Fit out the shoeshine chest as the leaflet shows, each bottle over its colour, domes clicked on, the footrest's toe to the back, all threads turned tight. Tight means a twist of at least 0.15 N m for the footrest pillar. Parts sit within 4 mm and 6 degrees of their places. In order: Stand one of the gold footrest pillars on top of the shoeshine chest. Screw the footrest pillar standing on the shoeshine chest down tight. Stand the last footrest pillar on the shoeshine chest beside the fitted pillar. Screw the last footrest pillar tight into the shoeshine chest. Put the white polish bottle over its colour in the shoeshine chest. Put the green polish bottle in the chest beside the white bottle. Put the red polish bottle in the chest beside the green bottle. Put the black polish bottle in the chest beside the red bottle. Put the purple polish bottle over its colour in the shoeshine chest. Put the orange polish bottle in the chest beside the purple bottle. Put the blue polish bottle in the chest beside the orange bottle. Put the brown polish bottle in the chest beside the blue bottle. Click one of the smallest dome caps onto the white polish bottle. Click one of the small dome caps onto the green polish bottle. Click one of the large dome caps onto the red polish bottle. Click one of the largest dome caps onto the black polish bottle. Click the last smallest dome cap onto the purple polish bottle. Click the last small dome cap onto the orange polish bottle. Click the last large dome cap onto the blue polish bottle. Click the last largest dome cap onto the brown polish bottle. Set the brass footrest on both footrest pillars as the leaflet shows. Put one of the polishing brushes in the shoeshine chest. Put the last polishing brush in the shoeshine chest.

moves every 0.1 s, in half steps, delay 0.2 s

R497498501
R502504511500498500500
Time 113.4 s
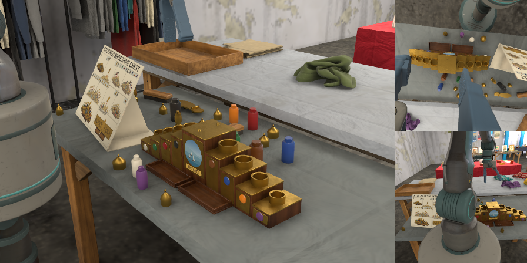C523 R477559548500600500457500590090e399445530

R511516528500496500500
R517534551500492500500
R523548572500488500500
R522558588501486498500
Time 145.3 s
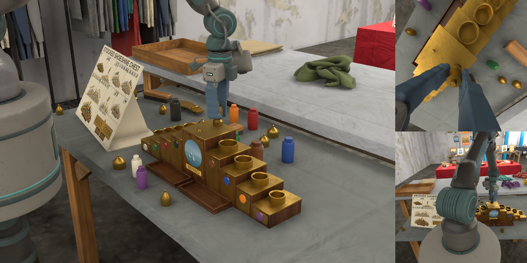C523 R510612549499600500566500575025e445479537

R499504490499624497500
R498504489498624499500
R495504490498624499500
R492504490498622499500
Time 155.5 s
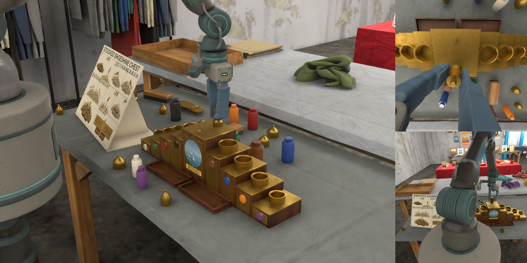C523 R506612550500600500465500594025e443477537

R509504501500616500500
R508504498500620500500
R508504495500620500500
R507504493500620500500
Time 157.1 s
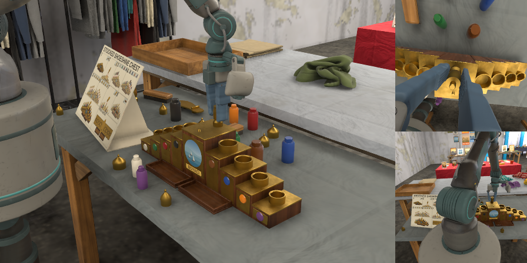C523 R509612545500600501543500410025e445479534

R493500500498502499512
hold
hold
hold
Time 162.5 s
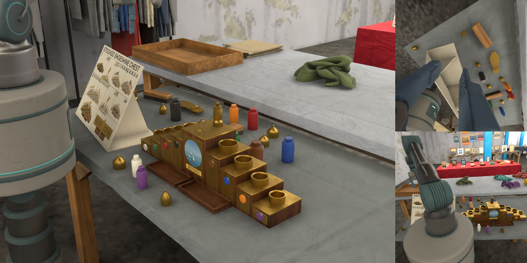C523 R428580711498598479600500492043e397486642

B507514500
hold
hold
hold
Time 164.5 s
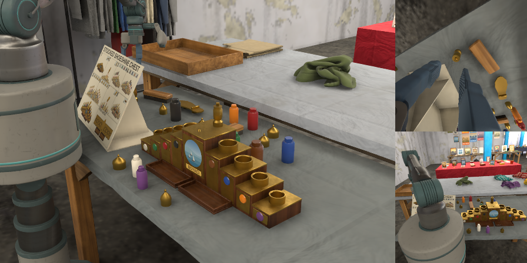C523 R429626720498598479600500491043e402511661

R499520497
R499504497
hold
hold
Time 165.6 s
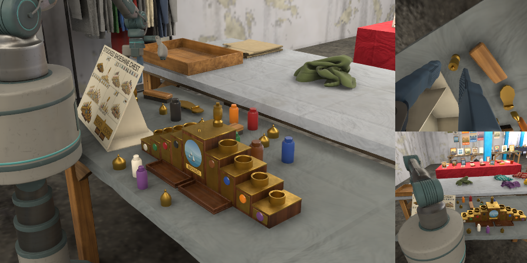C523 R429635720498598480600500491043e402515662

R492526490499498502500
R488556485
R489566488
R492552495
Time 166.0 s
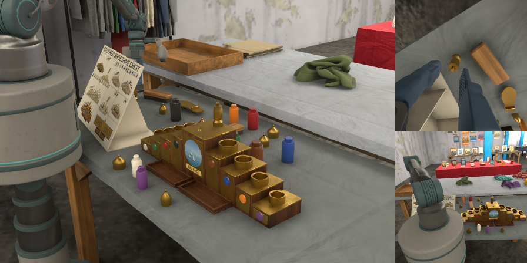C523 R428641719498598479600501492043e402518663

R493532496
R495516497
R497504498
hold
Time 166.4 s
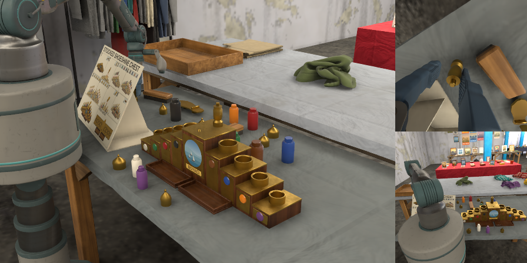C523 R427649718498598479600501492043e402524664

R498496499502500501460
R499496497502500501460
R499496497500500500460
hold
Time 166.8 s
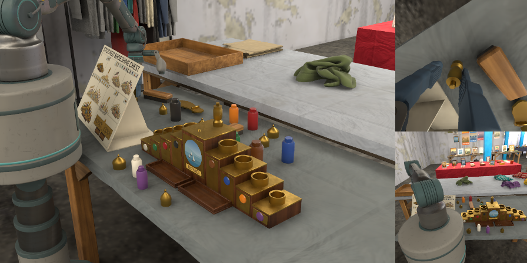C523 R427649718497598480600501492025e402524664

hold
hold
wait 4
R502474494
R508452488
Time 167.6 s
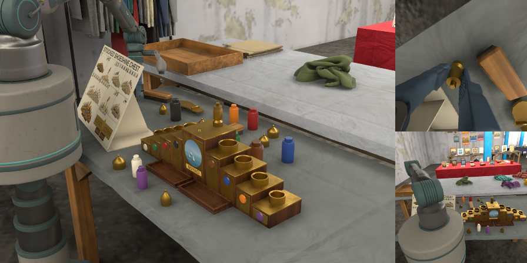C523 R427649718497598479600501492024e402524664

R525436464
R544436435
R558438413
R564444401
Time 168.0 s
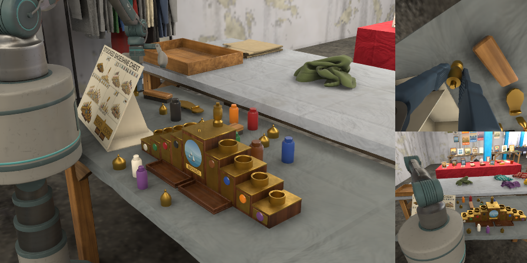C523 R432639711498598480600501492024e405511660

R565452394
R563456393498498499500
R562460392
R560462388
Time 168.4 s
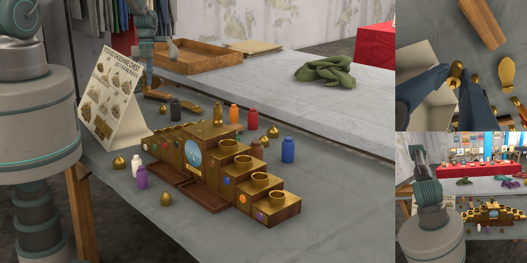C523 R445629690498598480600501492024e413495648

R559464386
R559464386
R557464385
R554466385
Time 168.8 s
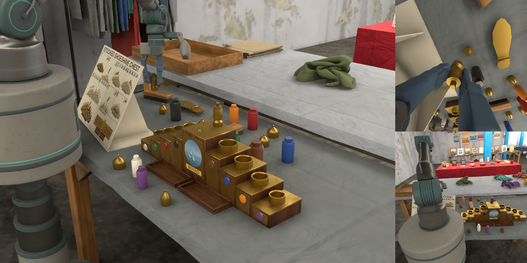C523 R457622667498598480600501493024e421483635

R551468383
R550470380
R550470380498498499500
R549470379
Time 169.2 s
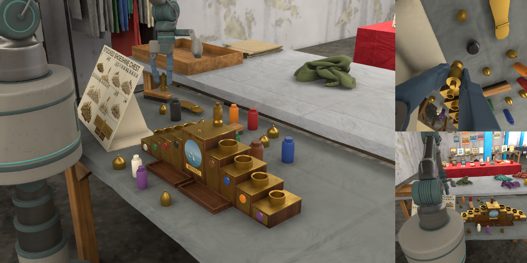C523 R468616642498598480600501493024e427475620

R547472378
R545474377
R544474379
R543474378
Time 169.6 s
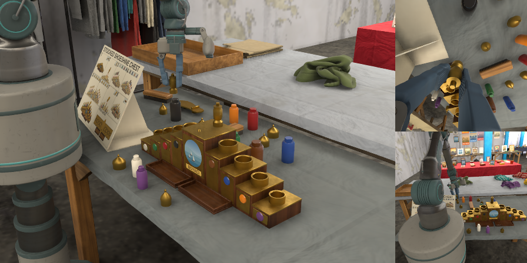C523 R477610617498598480600501494024e431469605

R541476377
R538478374
R537478376
R535478375497498498500
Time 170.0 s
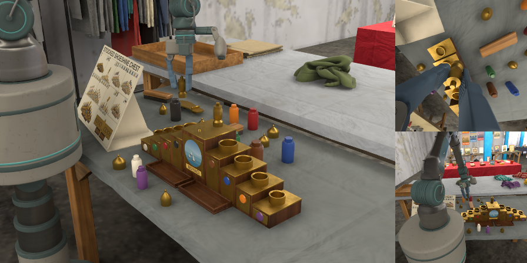C523 R486606591498598480600501494024e433466589

R533482374
R531484373
R527488372
R523492375
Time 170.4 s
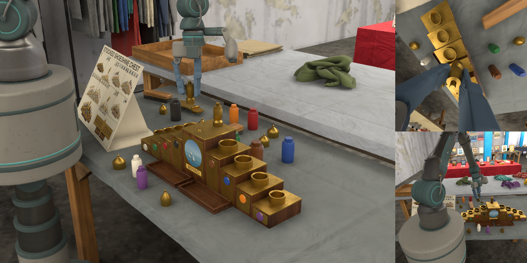C523 R492603565499598480600500495024e435465574

R520500387
R515508405
R510518435
R506522461
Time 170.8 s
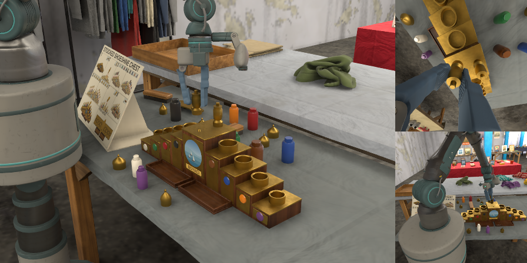C523 R496603541499598480600500494024e437467562

R502516482
hold
hold
hold
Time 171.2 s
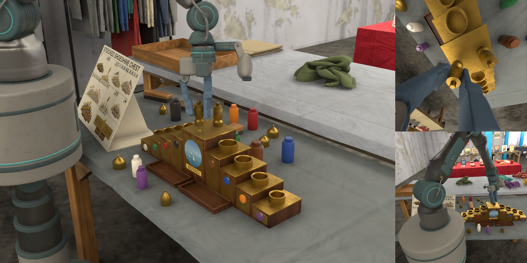C523 R497607536499598479600500494024e439470559

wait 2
R496498502
hold
R498498503
R498496503
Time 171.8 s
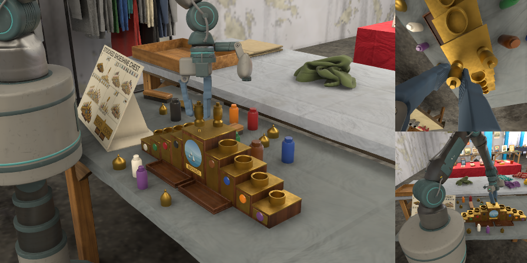C523 R497607536499598479600500495024e439470559

hold
hold
R497500501501500503500
R496502500
R496506500
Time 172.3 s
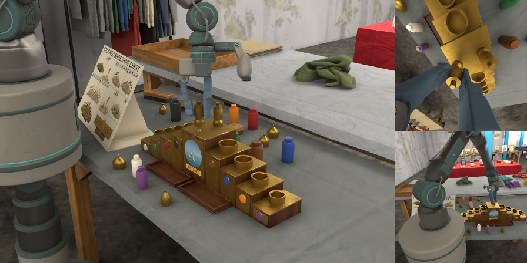C523 R497607536499598479600500495024e440470559

R496506502
R496510502
R497512501
R497508501
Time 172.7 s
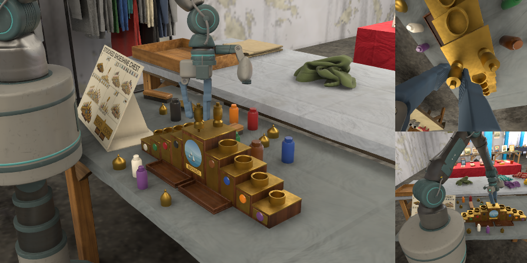C523 R497609536498598479600501494024e441471559

hold
hold
R496500500500526500500
R493500496500554500500
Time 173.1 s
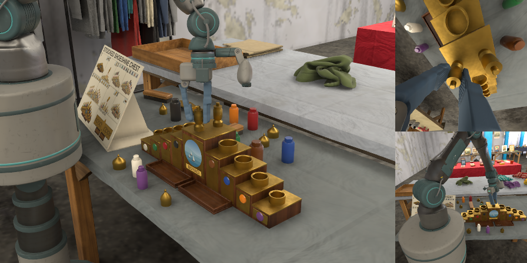C523 R497611536498598479600501495024e442472559

R492500495500566500500
R490500496500562500500
R494500498500540500500
R496500500500516500500
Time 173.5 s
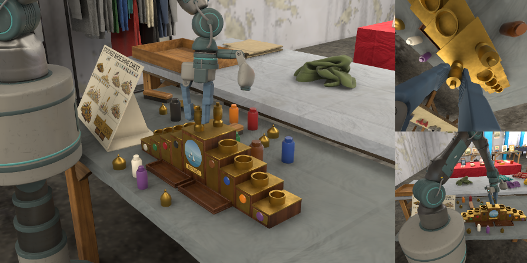C523 R496611535491598481591501460024e443474557

hold
hold
R497500501500502500511
hold
hold
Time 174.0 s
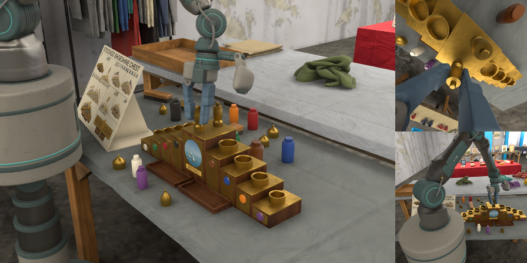C523 R496611535488598483586501449024e444475557

hold
R500498504512492493500
R506496509531478484500
R508494510534452484500
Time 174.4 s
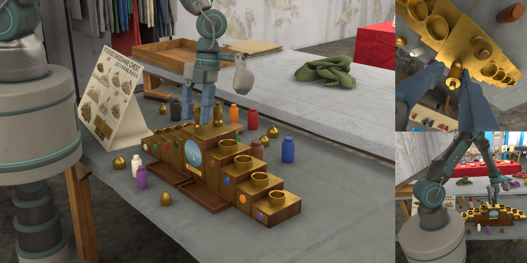C523 R496611535489598483586501449035e443474556

R507494512521418490500
R504496517507394497500
R498498518500386500500
R494498517500384500500
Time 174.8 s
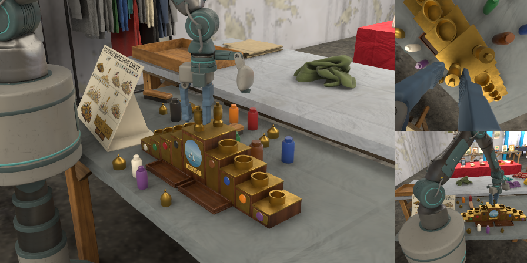C523 R498611537500600499600500491035e440472552

R489496514503386499500
R488496511502386501500
R485496509500386500500
R483498508500386500500
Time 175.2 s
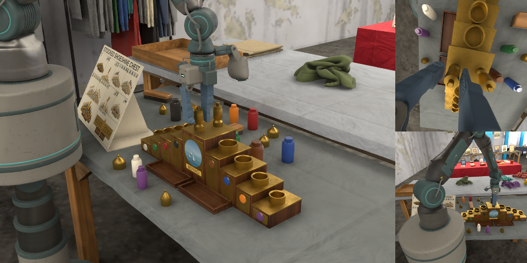C523 R497611540500600500573500568035e440471554

R482496505500386500500
R483496501500386500500
R482498498502386501500
R483498494502386501500
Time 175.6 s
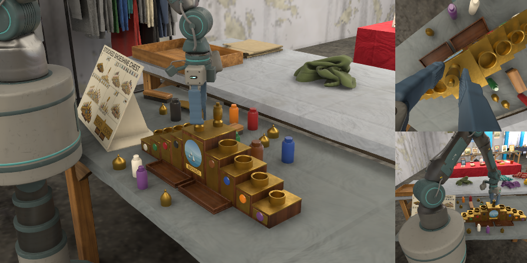C523 R494611542501600499498501600035e438470554

R484498492500386500500
R486498489498386499500
R489496488500386500500
R493496486499386502500
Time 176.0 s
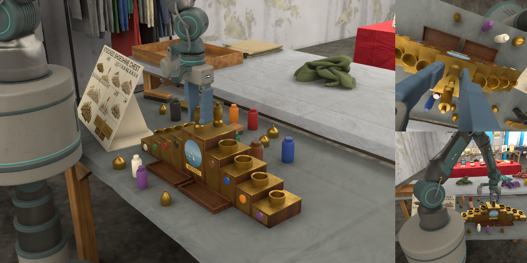C523 R491611540501600501424500565035e437469553

R495496485500386500500
R500498486500386500500
R502498485498386499500
R505498489498386499500
